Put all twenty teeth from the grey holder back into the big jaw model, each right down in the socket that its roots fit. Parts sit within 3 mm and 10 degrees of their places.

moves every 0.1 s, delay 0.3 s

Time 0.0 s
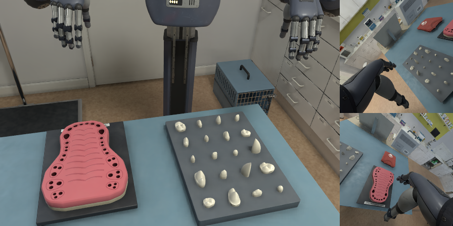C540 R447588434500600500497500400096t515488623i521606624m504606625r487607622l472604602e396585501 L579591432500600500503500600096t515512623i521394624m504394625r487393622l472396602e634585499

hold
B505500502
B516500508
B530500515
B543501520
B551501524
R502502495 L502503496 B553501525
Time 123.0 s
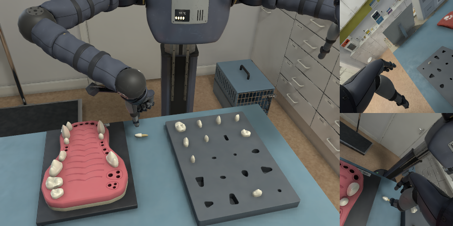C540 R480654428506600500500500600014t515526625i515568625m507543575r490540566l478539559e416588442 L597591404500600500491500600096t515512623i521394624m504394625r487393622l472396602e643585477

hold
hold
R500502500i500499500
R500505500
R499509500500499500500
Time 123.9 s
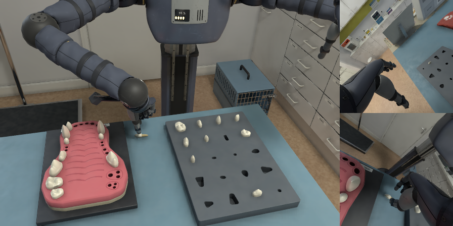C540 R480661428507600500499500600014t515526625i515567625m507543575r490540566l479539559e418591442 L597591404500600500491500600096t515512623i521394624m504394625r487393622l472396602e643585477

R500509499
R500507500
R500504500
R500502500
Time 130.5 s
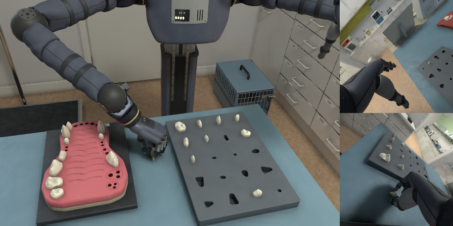C540 R492668408500600493600500500014t515527625i515567626m507545566r490541560l478540554e407591449 L597591404500600500491500600096t515512623i521394624m504394625r487393622l472396602e643585477

Rm499500502r500500502
Rl501500501
R500499500i500499500m500500502
R500497500r500499501l501499501
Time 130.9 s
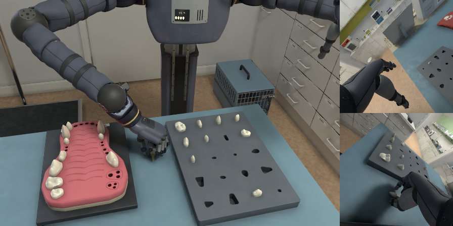C540 R493668408500600493600500500015t515526625i515569625m506543571r490541564l478540558e407591449 L597591404500600500491500600096t515512623i521394624m504394625r487393622l472396602e643585477

R500495500m500501502
R500491500
R500486500
R500481500
R500477501e498488501
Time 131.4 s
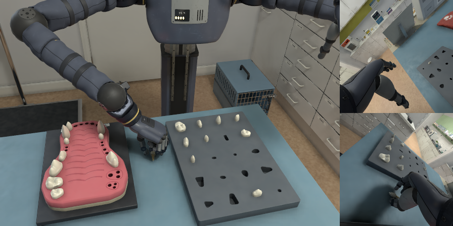C540 R493667408500600493600500500015t515526625i515568625m506543573r490540566l479540559e407590449 L597591404500600500491500600096t515512623i521394624m504394625r487393622l472396602e643585477

R500478501e498486501
R500483500
R500489500
hold
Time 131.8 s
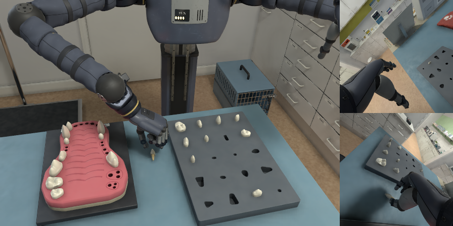C540 R493659408500600493600500500015t515526625i515568625m506544574r490540566l479540559e406587450 L596591404500600500491500600096t515512623i521394624m504394625r487393622l472396602e643586477

hold
hold
R500498501495499500500t500501500i500499500
R500496502489499500500
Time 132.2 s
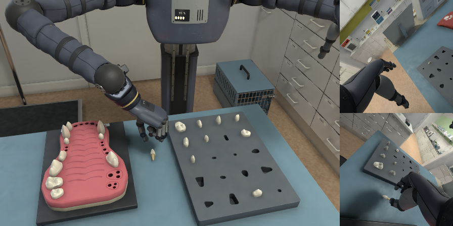C540 R493654408500600493600500500015t515526625i515568625m506544574r490540566l479540559e405584451 L597591404500600500491500600096t515512623i521394624m504394625r487393622l472396602e643585477

R500496503481499500500
R499498504475498500500
R500499506474498500500
R501501506474498500500e486522519
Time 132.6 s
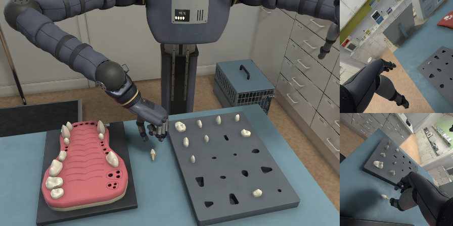C540 R493653408500599485600500501014t515527625i515568625m506544574r490540566l479540559e404583452 L597591404500600500491500600096t515512623i521394624m504394625r487393622l472396602e643585477

R500504504474497499500e487537522
R499506502474498499500e488540524
R499508502476498499500
R499510502480498499500
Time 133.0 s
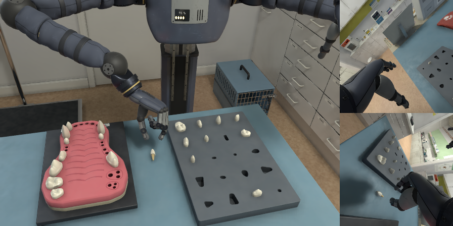C540 R493652409501586449600500504014t515527625i515567625m506544574r490540566l479540559e397587459 L597591404500600500491500600096t515512623i521394624m504394625r487393622l472396602e643585477

R500510501485498500500
R500510500490499500500
R500508500495500500500
R500504501498500500500
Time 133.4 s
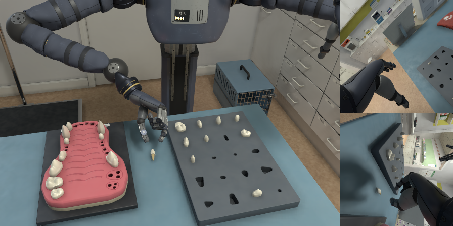C540 R493656410506562422600500507014t515527625i515567625m506544574r490540566l479540559e393604470 L596591404500600500491500600096t515512623i521394624m504394625r487393622l472396602e643586477

hold
R500500500
hold
hold
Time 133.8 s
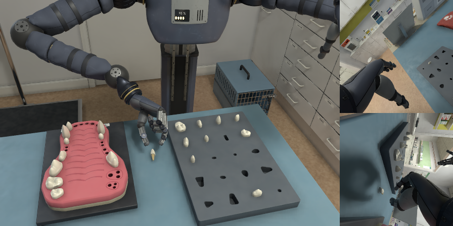C540 R493658409506556418600500507014t515527625i515567625m506544574r490540566l479540559e393607471 L596591404500600500491500600096t515512623i521394624m504394625r487393622l472396602e643586477

R500502499i500499500
R499505499
R499509500500501500500
R500511500
R500513499
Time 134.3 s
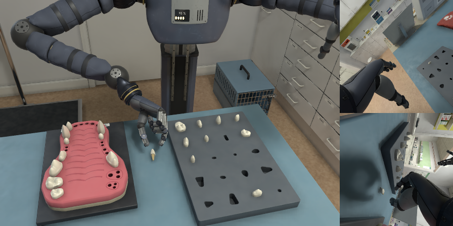C540 R493659409506556417600500507013t515527625i515567625m506544574r490540566l479540559e394607471 L597591404500600500491500600096t515512623i521394624m504394625r487393622l472396602e643586477

R500513499
R500512499500501500500
R500510500
R499507500
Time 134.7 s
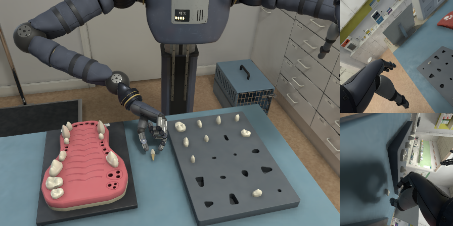C540 R492665409505556417600500507013t515527625i515567625m506544574r490540566l479540559e395611472 L597591404500600500491500600096t515512623i521394624m504394625r487393622l472396602e643586477

R500505500
R500502500
hold
hold
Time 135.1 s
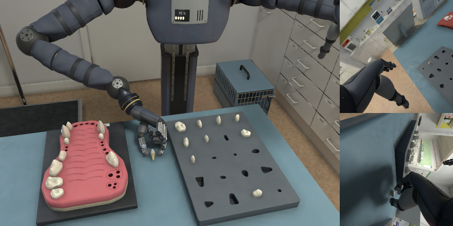C540 R492668409505556417600500506013t515527625i515567625m506544574r490540566l479540559e395614472 L597591404500600500491500600096t515512623i521394624m504394625r487393622l472396602e643586477

hold
Re500496497
Re500490492
Re502487488
Re502485487
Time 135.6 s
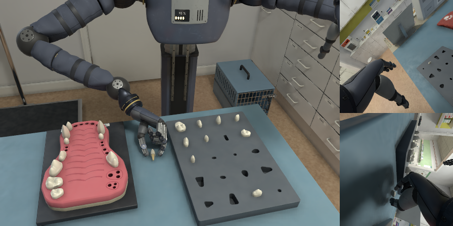C540 R492668409505556417600500506013t515527625i515567625m506544574r490540566l479540559e395614472 L597591404500600500491500600096t515512623i521394624m504394625r487393622l472396602e643586477

R501500500e503486487
Re503485487
Re503484487
Re504483486
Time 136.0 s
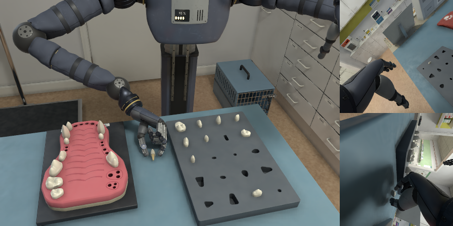C540 R492668409505556417600500506013t515527625i515567625m506544574r490540566l479540559e396607467 L597591404500600500491500600096t515512623i521394624m504394625r487393622l472396602e643586477

R500501501t500506500i500495500e504487489
R500502501e504495494
R500503501500501499500t500506500i500495500e501501499
Rt500506500i500495500
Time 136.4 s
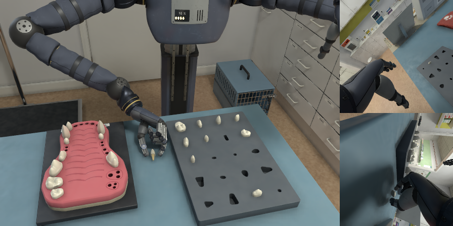C540 R492668409505556417600500506011t515528625i515566626m506544574r490540566l479540559e398600461 L597591404500600500491500600096t515512623i521394624m504394625r487393622l472396602e643586477

R500500500500500500500t500506500i500495500
R500500500t500506500i500494500
Rt501504498i501495498
Rt501508497i501492497m500500497r500500497l500500498
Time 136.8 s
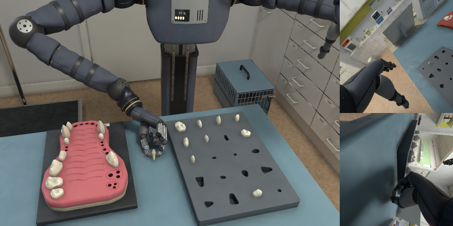C540 R492669409505556417600499505003t515535625i515561626m506544574r490540566l479540559e398601461 L596591404500600500491500600096t515512623i521394624m504394625r487393622l472396602e643586477

hold
R500498500t501510497i501491497m500500497r500500497l501500497
R500495500m500500497r500500497
R500491500m500500497l501501498
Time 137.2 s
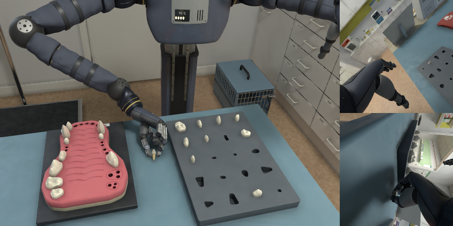C540 R492669409505556417600499505001t515536625i516559626m506544573r490540564l479540558e398601461 L597591404500600500491500600096t515512623i521394624m504394625r487393622l472396602e643586477

R500487500m500500497r500500497l500500498
R500483500
R498478500501497500500m500500497r500501498l500500498
R496471500505493501500
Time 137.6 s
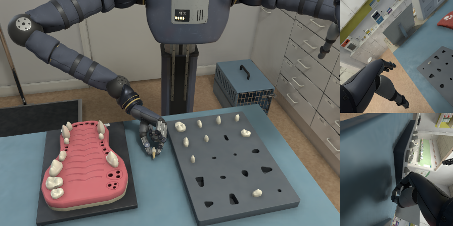C540 R492666409505556417600499505001t515536625i516559626m506544569r490540561l479540555e398599461 L597591404500600500491500600096t515512623i521394624m504394625r487393622l472396602e643586477

R493470501508489501500
R492476502510485502500m500500498r500501499l500501499
R492481501511484502500
R492481498510484502500
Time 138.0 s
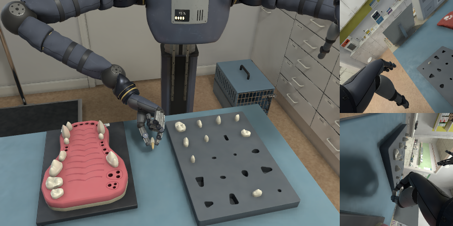C540 R491654409512561422599500515001t515536625i516559626m506544566r490541559l479540553e394586463 L597591404500600500491500600096t515512623i521394624m504394625r487393622l472396602e643586477

R494485499508487501500r500501499e509465497
R495492500506491502500e501492502
R493498501506493504500e497503503
R492498500505494504500e498503502
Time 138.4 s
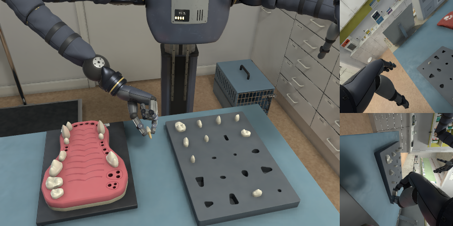C540 R489647410527571435593498537001t515536625i516559626m506544565r490542558l478541552e397566462 L597591404500600500491500600096t515512623i521394624m504394625r487393622l472396602e643586477

R494497499505494503500e499501501
R497496500505493503500
R497495500504493502500
R497495500504494502500
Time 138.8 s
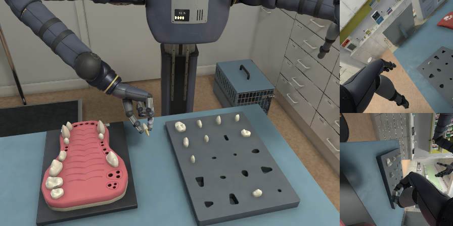C540 R486646411530577444589500546001t515536625i516559626m506544565r490542558l478541552e396567463 L596591404500600500491500600096t515512623i521394624m504394625r487393622l472396602e643586477

R496496500504494502500
R493493500507486505500e506499492
R488489501512476510500e512503483
R485487501514472514500e518505476
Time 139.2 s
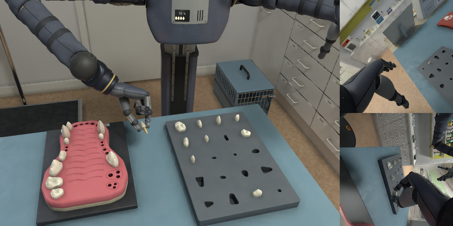C540 R485644411532581452583500555001t515536625i516559626m506544565r490542558l478541552e397566463 L597591404500600500491500600096t515512623i521394624m504394625r487393622l472396602e643586476

R484488501513471516500e526497472
R484489502512470517500
R485490503510470518500
R484492504507470520500e533493475
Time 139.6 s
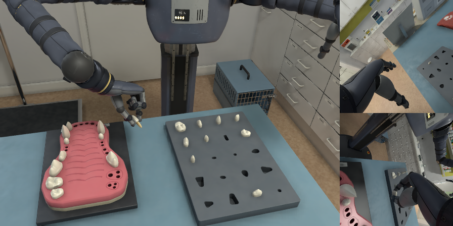C540 R479640412531592477560500580001t515536625i516559626m506544565r490542558l478541552e401567457 L596591404500600500491500600096t515512623i521394624m504394625r487393622l472396602e643585477

R483493505505470521500e529495480
R482495506503470521500e527491485
R480498507500470521500e524488489
R478499509498470521500e519485494
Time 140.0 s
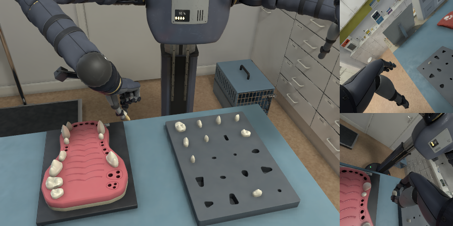C540 R471636414509600498518500598001t515536625i516559626m506544565r490542558l478541552e415563445 L597591404500600500491500600096t515512623i521394624m504394625r487393622l472396602e643586476

R476500510496470520500
R471502512494470519500
R466504514492470519500
R462505515491473516500
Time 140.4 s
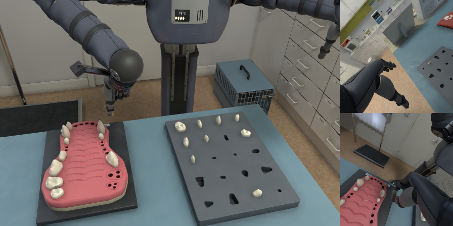C540 R459635418476597492468500595001t515536625i516559626m506544565r490542558l478541552e426557441 L597591404500600500491500600096t515512623i521394624m504394625r487393622l472396602e643586477

R459507516491477513500
R464510514493484509500
R472512511496491504500e484501511
R483512506498496502500e489504506
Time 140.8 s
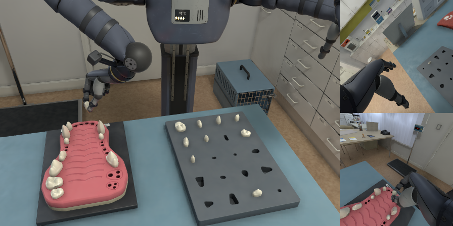C540 R444636422463587469436500576001t515536625i516559626m506544565r490542558l478541552e423554444 L597591404500600500491500600096t515512623i521394624m504394625r487393622l472396602e643586477

R494510502e494509500
R499508501e496511498
R500504501500500500500e495509500
Re496505501
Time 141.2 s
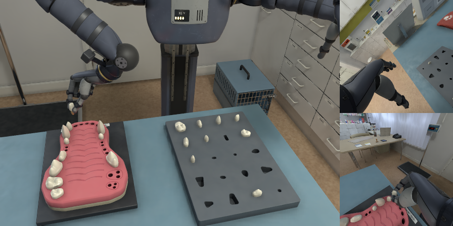C540 R434641425462583459426500568001t515536625i516559626m506544565r490542558l478541552e416554448 L596591404500600500491500600096t515512623i521394624m504394625r487393622l472396602e643586476

hold
R500500500
hold
hold
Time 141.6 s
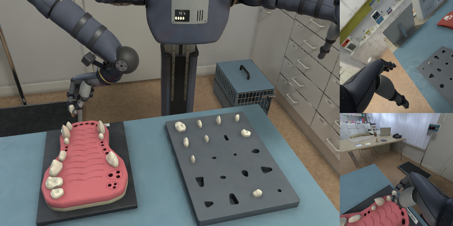C540 R434642425462583459426500568001t515536625i516559626m506544565r490542558l478541552e414558448 L596591404500600500491500600096t515512623i521394624m504394625r487393622l472396602e643586477

R500503499
R500508499
R500514499
R500518499
R500517499
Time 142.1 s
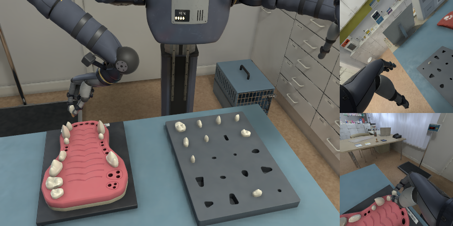C540 R434643425462583459426500568001t515536625i516559626m506544565r490542558l478541552e414558448 L597591404500600500491500600096t515512623i521394624m504394625r487393622l472396602e643586477

R500516500e501513495
R500513501e497515498
R499510501e495514500
R500507500
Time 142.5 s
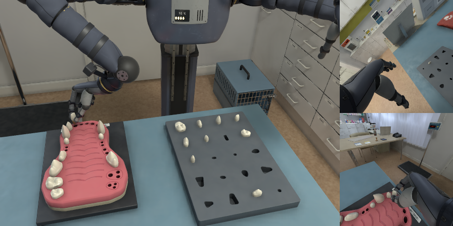C540 R434651424462583459426500568001t515536625i516559626m506544565r490542558l478541552e416564445 L597591404500600500491500600096t515512623i521394624m504394625r487393622l472396602e643585477

R500505500
hold
hold
hold
